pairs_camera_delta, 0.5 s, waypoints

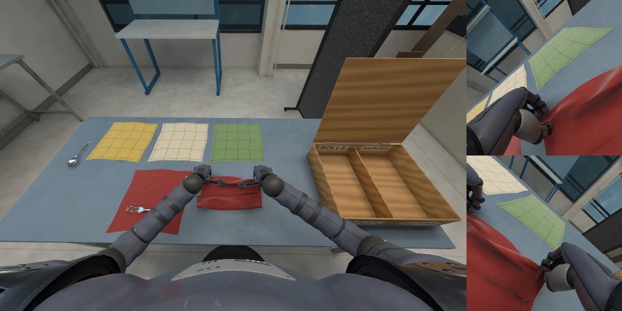R 111 120 735, -1 54 84, -5 -84 54, 0, tips 15 50 120, 20 59 126, 2 54 125, -13 50 122, -28 52 109. L -126 118 777, 0 53 85, -4 85 -53, 20, tips 15 -31 124, 20 -65 125, 4 -66 125, -12 -62 122, -27 -64 109. Base. Head 0 54. Camera 715, 0 -58 -81

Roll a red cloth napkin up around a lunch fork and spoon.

R: position x=+0 y=+0 z=+0 thumb thumb_x=+6 thumb_y=+28 thumb_z=-18 index index_x=-1 index_y=-26 index_z=-12 middle middle_x=+2 middle_y=-10 middle_z=-6 ring ring_x=+0 ring_y=+0 ring_z=+0 little little_x=+0 little_y=+1 little_z=+0 | L: position x=+0 y=+3 z=+1 rotation rx=-0.7 ry=+0.0 rz=+0.0 grip=-12 thumb thumb_x=+0 thumb_y=-7 thumb_z=-2 index index_x=+0 index_y=+5 index_z=-1 middle middle_x=+0 middle_y=+4 middle_z=-1 ring ring_x=+0 ring_y=+2 ring_z=+0 little little_x=+0 little_y=+2 little_z=+0 | base forward=+0 left=+0 turn_left=+0.0 | head pan=-0.1 tilt=+0.0
